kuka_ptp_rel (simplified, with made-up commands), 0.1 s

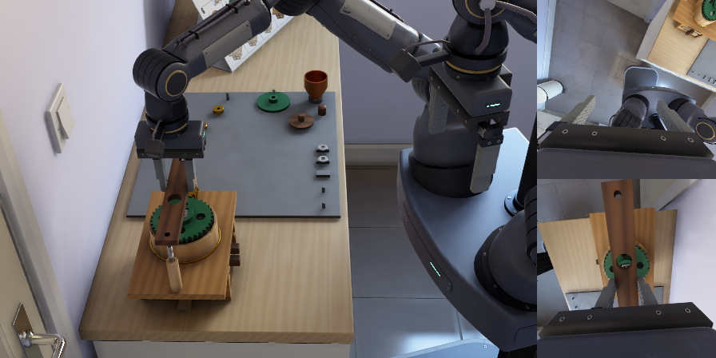R joints 6 51 35 64 -46 82 -43, 589 -145 222, 0 0 -100, 96 -29 0, 37. L joints -23 -11 7 87 -17 112 24, 268 220 493, 0 0 -100, 0 -100 0, 110. Torso joints 582. Base. Camera 653 864 1070, -17 -74 -65, -97 25 -4

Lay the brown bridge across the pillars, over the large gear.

R: PTP_REL {A1 -0.02, A2 0.20, A3 -0.11, A4 0.16, A5 -0.08, A6 -0.32, A7 0.15}
R: GRIP(0.3)
